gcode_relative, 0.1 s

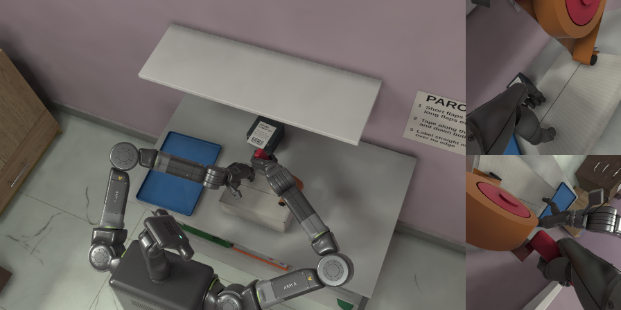R 576 -159 324, 96 16 -25, -28 75 -60, 0, tips 26 64 109, 22 47 81, 9 32 75, -8 26 74, -18 28 73. L 514 -62 118, 1 0 -100, -90 43 -1, 57, tips 15 -10 124, 21 -83 125, 4 -83 125, -12 -82 121, -27 -84 110. Base. Camera -232 -532 1856, 42 28 -86, 37 -92 -11

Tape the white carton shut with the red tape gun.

T1 G91 G1 X-0.4 Y6.9 Z0.1 A0.3 B-0.1 C1.0 S0.0
T2 G91 G1 X0.0 Y0.0 Z0.0 A0.0 B0.0 C0.0 S39.6
T2 M100 (index) -0.1 1.0 0.0
T2 M100 (middle) 0.0 1.4 0.0
T2 M100 (ring) 0.0 1.8 0.0
T2 M100 (little) 0.0 1.9 0.0
